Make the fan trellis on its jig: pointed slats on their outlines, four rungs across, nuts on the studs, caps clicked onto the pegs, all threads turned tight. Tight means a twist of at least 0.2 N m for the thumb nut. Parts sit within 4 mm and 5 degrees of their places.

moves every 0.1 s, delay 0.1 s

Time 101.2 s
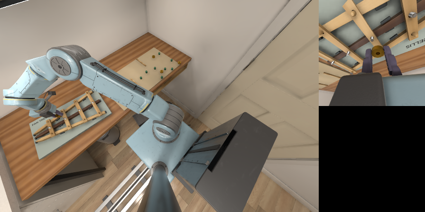C564 R350645305500600500406500466025e426561323

R471501471500487500500
R479500479500491501500
R486500485500494501500
R493500493500497500500
hold
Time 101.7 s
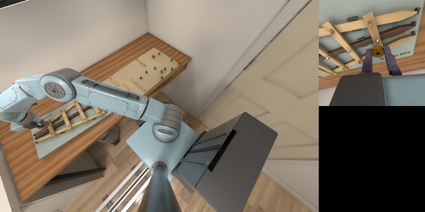C564 R338645292499600500414500449025e416573309

hold
hold
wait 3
R500501500
R500503500
R501505500
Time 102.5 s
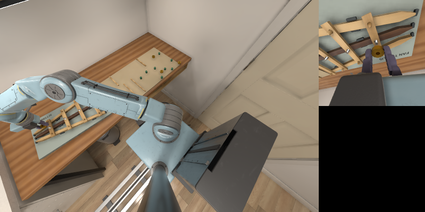C564 R338646292500600500414500449025e416574308

R501506500
R500506500
R500506500
R500506500
R500506500
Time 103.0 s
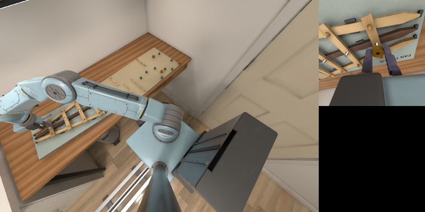C564 R338649292500600500414500449025e415575309

R500506500
R500505500
R500505500
R500504500
hold
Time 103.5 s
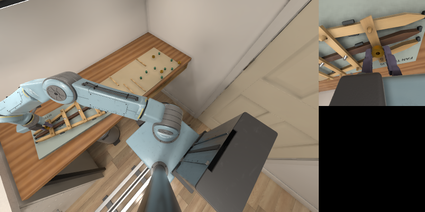C564 R338652292500600500414500449025e415577309

hold
R501501498500520500500
R502501496499541500500
R501501495500548500500
R500501495500550500500e500494486
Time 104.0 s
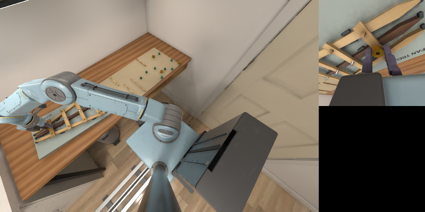C564 R339652291500600500401500486025e415576308

R499501494500551500500
R498500495500551500500
R497500495500551500500
R496500496500553500500
R495500497500554500500
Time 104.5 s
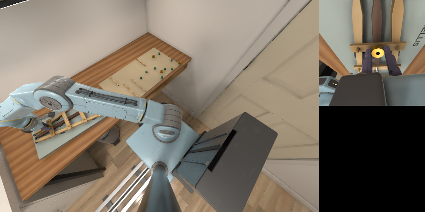C564 R338652288499600500433500574025e414574301

R495500498500552500500
R494500499499552500500
R494500500499555500500
R494500501500555500500
R494500502500556500500
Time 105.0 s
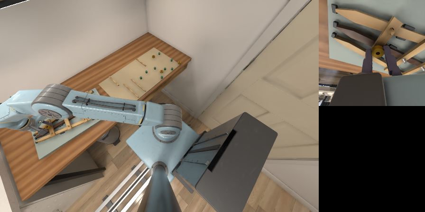C564 R335652288500600500528500596025e413577294

R495500503499556500500
R496500504499554500500
R497500505499553500500
R498500505499554501500
R499500506499553501500
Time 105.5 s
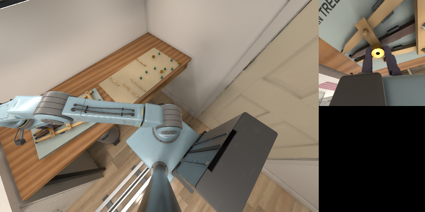C564 R332653290500600500597500524025e412581290

R500500506499553500500
R501500505499553500500e500498498
R503500505500553500500e501495498
R504500504499554500500
R504500504499553500500
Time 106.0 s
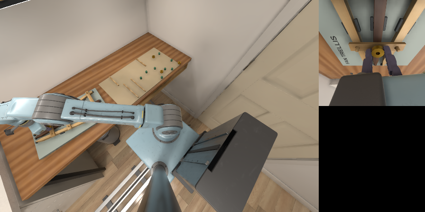C564 R333653293499600500572500430025e412580288

R505500503500552500500
R505500502500548500500
R503500501500532500500
hold
R500500500500502500500
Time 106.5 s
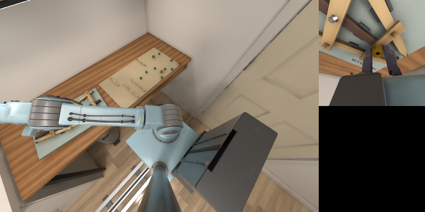C564 R335653294499600500502500400025e413578284

hold
hold
R500500500500500500510
R500500500500500500506
hold
hold
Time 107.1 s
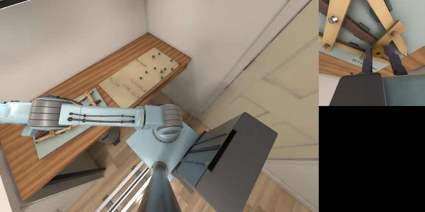C564 R335653294499600500501500400035e413578283

hold
R500500501500497500500
R499499503500493500500
R497499502500477500500
R495500499500460500500
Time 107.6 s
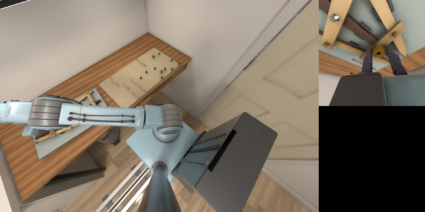C564 R335653294499600500506500400031e413578284

R494501497500451500500
R494500496500448500500
R495500495500448500500
R496501494500447500500
R497500494501448500500
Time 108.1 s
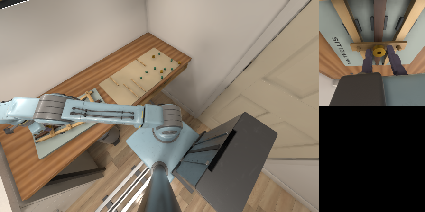C564 R332653293500600499582500442031e411581289

R499500493501448500500
R501500492500447500500
R502500493500446500500
R503500494500445500500
R504500494500445500500
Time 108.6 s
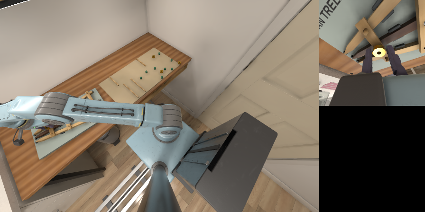C564 R332653289500600500592500539031e411582290

R505500495500445500500
R507500496500445500500
R508500498500445501500
R507500500500446501500
R507500501500445500500
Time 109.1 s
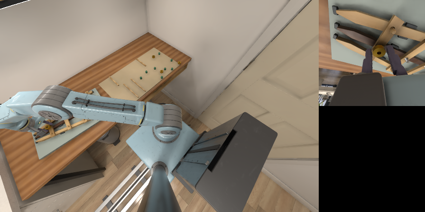C564 R335653287500600499511501599031e413577294

R507500503501446500500
R506499504500447500500
R505500504500447500500e503498517
R504501506500447500500
R503500507500448500500
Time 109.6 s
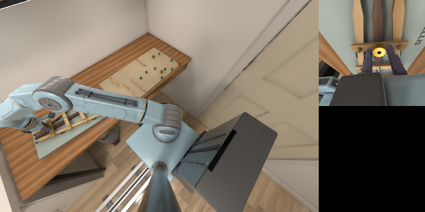C564 R338653288500600500421500561031e415574301

R502500506500449500500
R501501507500451500500
R499500507500451501500
R498500506500457501500
R497500502500475500500
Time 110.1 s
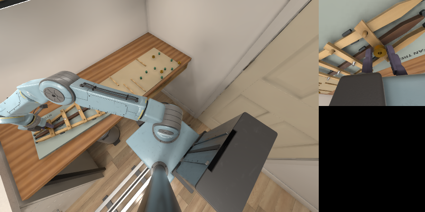C564 R339653292499600500405499470031e415575308

R497500499500492499469
hold
hold
hold
R500500500500505500500
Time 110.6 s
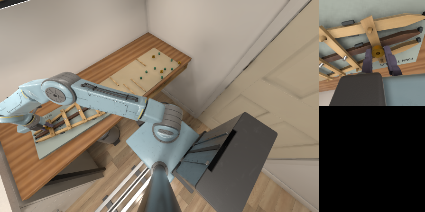C564 R338653292500600500414500449026e415577308

R501500498500522500500
R502501496500540500500
R501501495500548500500
R500501495500550500500
R499501495500550500500
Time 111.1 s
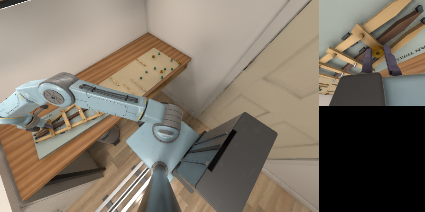C564 R339653291500600500400500498025e415575305

R498501495500550500500
R497501495500552500500
R496500496500552500500
R495500497500552500500
R495500498500553500500e497506492
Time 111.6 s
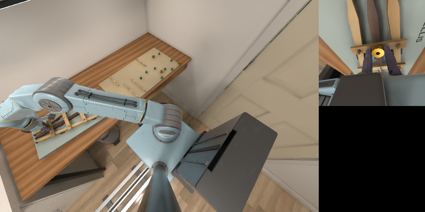C564 R337653288500600500442500581025e414575298

R494500499500554500500
R494500500499555500500
R494500501500556500500
R495500502500556500500
R495500503499555500500
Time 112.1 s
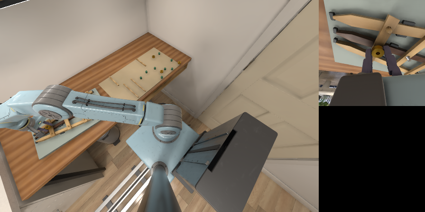C564 R334653288500600500541500591025e412578293

R496500505499555500500
R496500505500554500500
R498500505500553500500
R500500505499553500500
R501500506499553500500
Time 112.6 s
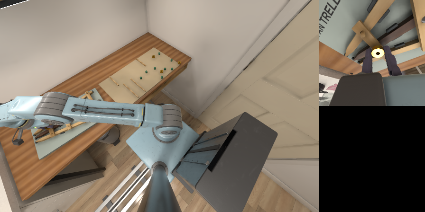C564 R332653290500600500599500511025e411581290

R502500506500553500500
R502500505500553500500
R503500504500553500500
R505500504500553500500
R505500503500552500500
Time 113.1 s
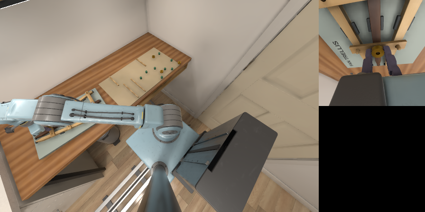C564 R333653293500600500562500422025e412580287

R505500502500547500500
R503500501500529501500
R501500500500510501500
hold
hold
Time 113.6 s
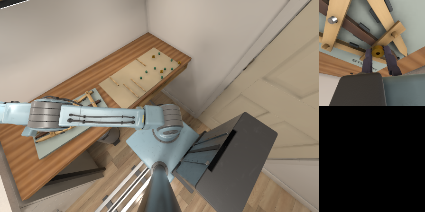C564 R335653294499600500501500400025e413578283

R500500500500500500510
R500500500500500500506
hold
hold
R500500501499498500500
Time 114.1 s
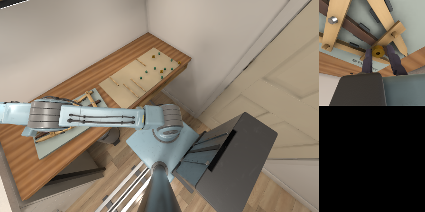C564 R335653294500600500501500400031e413578283

R499499502500496500500
R497499502500485500500
R495500500500466500500
R495501499500453500500
R494500496500449500500
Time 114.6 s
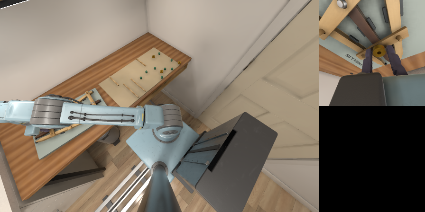C564 R334653294500600500537500407031e412579285

R495500495500447500500
R496501495500448500500
R497500494500448500500
R498500493501448500500
R500500493501447501500
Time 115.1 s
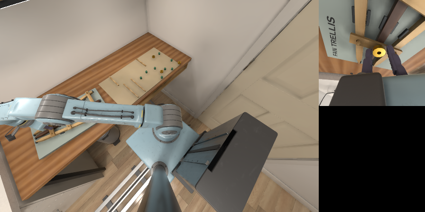C564 R332653291500600499598500481031e411583289

R501500492500446500500
R503500493500445500500
R504500494500445500500
R505499495500445500500e502493509
R506500496500445500500
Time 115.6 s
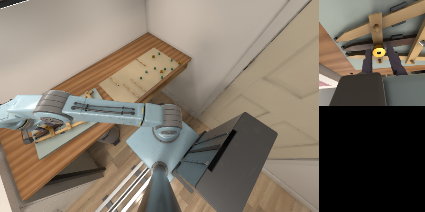C564 R333653288500600500567501574031e412580291

R507501498500445500500
R507500498500445501500
R507500500500445501500
R507500502501445500500
R507500503501446500500
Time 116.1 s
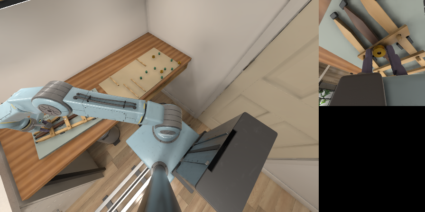C564 R337653287500600499468501595031e413576296

R506500504500448500500
R505500506500447500500
R503500507500447500500
R502500507500449500500
R501501507500450500500
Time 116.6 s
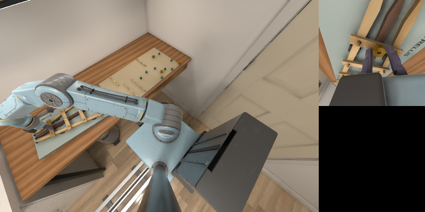C564 R339653290500600500403500523031e415574303

R500501506500451500500
R498500506500452500500
R497499504500467500500
R497500500500487500469
hold
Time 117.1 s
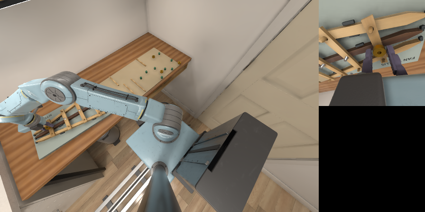C564 R339653293500600500414500449031e415576308

hold
hold
hold
R501500499500514500500
R501500497499534500500
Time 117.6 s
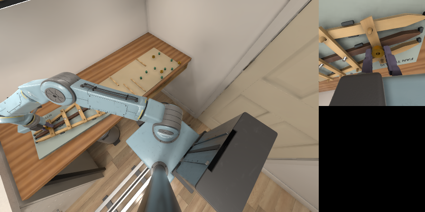C564 R338653292500600500412500452025e415576307

R501500495500546500500e500498496
R500500495500550500500e500498494
R499500495500551500500
R498500495500551500500
R498500495500551500500
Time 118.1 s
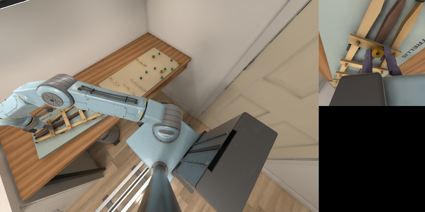C564 R338653289500600500407500537025e415575304

R497500496500552500500
R496500497500553500500
R495500498500553500500
R494500499500553500500
R494500499499554500500
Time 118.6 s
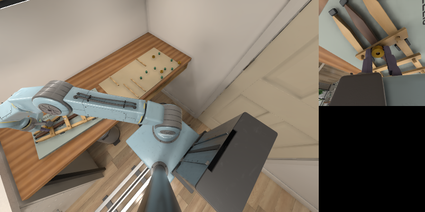C564 R336653288500600500482500598025e414576297

R494500501499554500500
R495500502500556500500
R495500503500556500500
R496500504500555500500
R496500505499554500500
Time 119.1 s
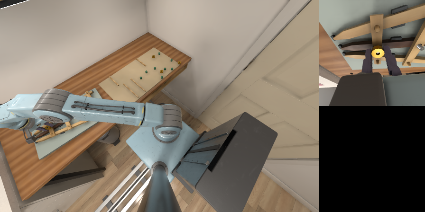C564 R333653289500600500576500565025e412580291

R498500505499553500500
R499500505499554500500
R500500505500553500500
R501500505500553500500
R502500505500553501500e501494499
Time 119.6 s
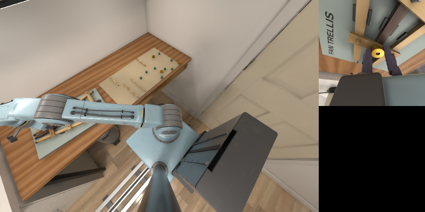C564 R332653291500600500595500470025e411582288

R503500505500554500500e503494498
R504500504499553500500
R505500503499552500500
R505500502500552500500
R504499501500537500500
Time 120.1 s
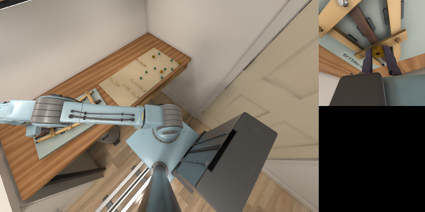C564 R335654294500600500525500403025e412579286

R502499500500516501500
hold
R500500500500500500500
hold
hold
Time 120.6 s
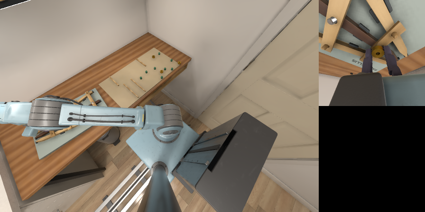C564 R336654294500600500501500400025e413578283

R499499501500500500510
R499499501500500500506
R500500500
hold
hold
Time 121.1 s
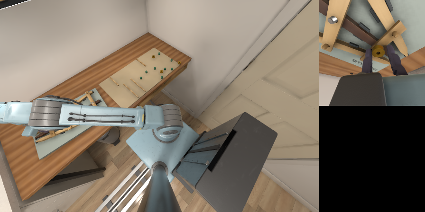C564 R335653294500600500501500400031e413578284

R500499501500498500500
R500499502500495500500
R498500502500483500500
R495500500500465500500
R494500498500452500500
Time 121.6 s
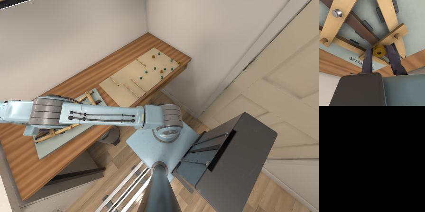C564 R335653294500600500521500402031e413578285

R494500496500448500500
R495501496500448500500
R496501494500447500500
R497500494500448500500
R498500493500448500500
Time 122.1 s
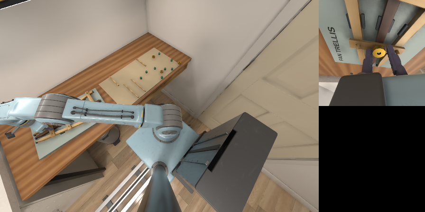C564 R332653292500600500593500464031e411582289

R499500493500448500500
R501500492500446500500
R503500493500445501500
R505500494500445501500
R505499495501446500500
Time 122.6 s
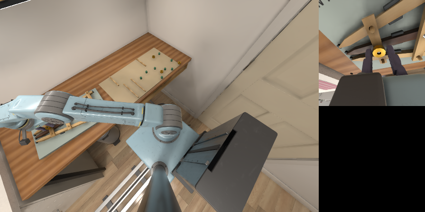C564 R332653288499600499580501561031e411582291

R506500496501444500500
R507501498500444500500
R508500500500445500500
R507500500500446500500
R507500502500446500500
